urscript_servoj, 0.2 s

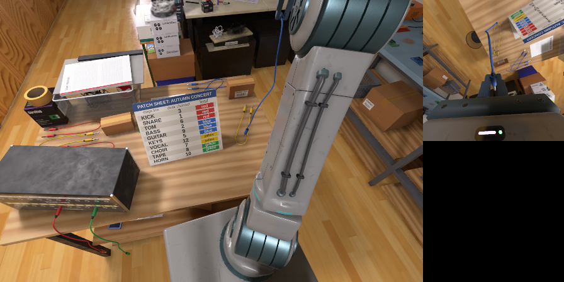R joints 35 20 11 69 -4 77 0, 564 -259 1335, 23 -11 -97, 42 91 0, 13. Torso joints 608. Base. Head -17 54. Camera -6 129 1609, 56 -17 -81, -29 -96 0
servoj([0.6145, 0.3437, 0.1965, 1.2024, -0.0665, 1.3482, 0.0010])
rq_move(226)
set_torso([0.608])
set_base([0.000, 0.000, 0.0000])
set_head([-0.2927, 0.9430])

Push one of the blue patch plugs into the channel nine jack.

rq_move(255)
